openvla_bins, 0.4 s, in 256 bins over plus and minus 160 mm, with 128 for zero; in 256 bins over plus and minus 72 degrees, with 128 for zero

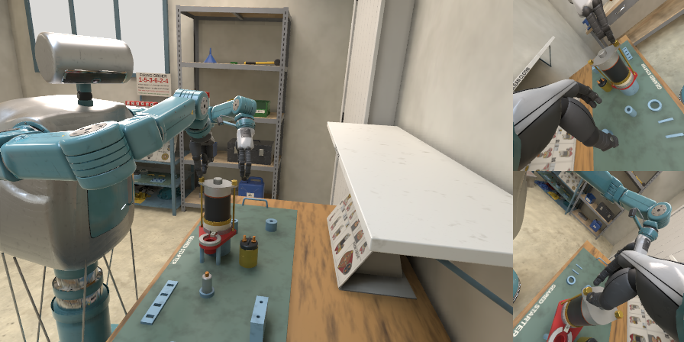R -153 0 912, -4 95 30, 21 -28 94, 8, tips 15 30 124, 16 63 125, 7 43 74. L -46 -6 1087, -4 95 30, -19 -30 93, 71, tips 16 -4 124, 24 -90 125, 7 -90 125. Base. Camera 1327, 4 -95 -30

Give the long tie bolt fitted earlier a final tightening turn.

127 139 131 128 127 127 22 128 128 128 128 128 128 128 128 128 128 128 128 128 128 128 189 128 128 128 128 128 128 128 128 128 128 128 128
